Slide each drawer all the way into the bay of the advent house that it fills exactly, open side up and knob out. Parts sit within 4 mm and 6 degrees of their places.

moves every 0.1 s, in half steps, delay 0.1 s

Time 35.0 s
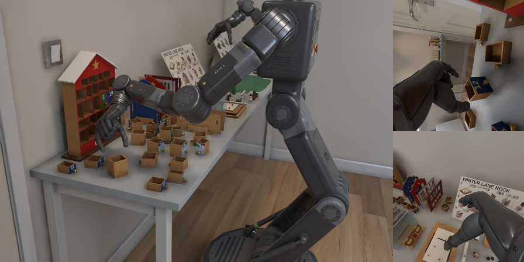C521 R532562730483587453406500534096t515488623i521606624m504606625r487607622l472604602e618565713 L438625533543573448576501565045t515494624i515412626m507457574r490459566l479460559e500583530

hold
hold
hold
L500510498t500498500i500502500
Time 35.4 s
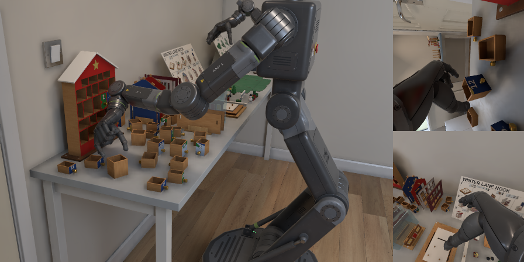C521 R532562730483587453406500534096t515488623i521606624m504606625r487607622l472604602e618565713 L438627533546571446576500565045t515494624i515412626m507457574r490459566l478461560e500582530

L500520498t500496500i500504500
L502526498t500496500i500504500
L502524498t500496500i500504500
L500520498t500496500i500504500
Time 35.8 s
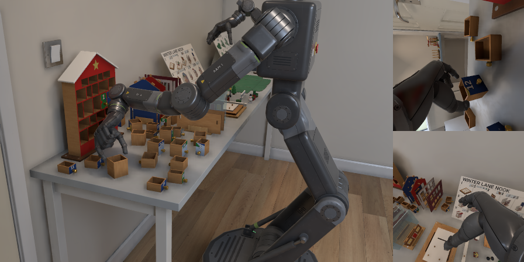C521 R532562730483587453406500534096t515488623i521606624m504606625r487607622l472604602e618565713 L438631533545571446576500564039t515491624i515416626m507457574r490459566l478461560e501583532

L500512498t500496500i500505500
Lt500497500i500505500
L500500498t500497500i500505500
Lt500496500i500501500
